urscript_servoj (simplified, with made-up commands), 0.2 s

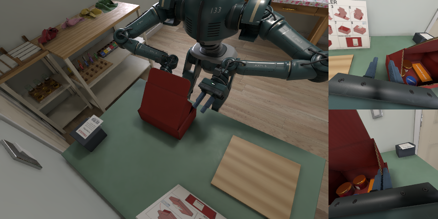R joints 77 31 -116 127 -16 -99 110, 473 -93 112, 99 1 -17, 1 -100 1, 3. L joints 72 62 -90 138 5 -66 75, 480 172 155, 91 -17 -38, -25 -95 -16, 31. Torso joints 391. Base. Camera 855 338 704, -43 -42 -80, -55 82 -14
right: servoj([1.3518, 0.5454, -2.0191, 2.2217, -0.2789, -1.7271, 1.9123])
right: rq_move(249)
left: servoj([1.2499, 1.0857, -1.5748, 2.4094, 0.0789, -1.1503, 1.3040])
left: rq_move(183)
set_torso([0.391])
set_base([0.000, 0.000, 0.0000])

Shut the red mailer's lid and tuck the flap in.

right: servoj([1.3473, 0.5461, -2.0231, 2.2177, -0.2858, -1.7213, 1.9196])
right: rq_move(246)
left: servoj([1.4609, 1.1513, -1.5586, 2.3442, 0.5831, -0.9843, 0.8980])
left: rq_move(174)
set_torso([0.393])
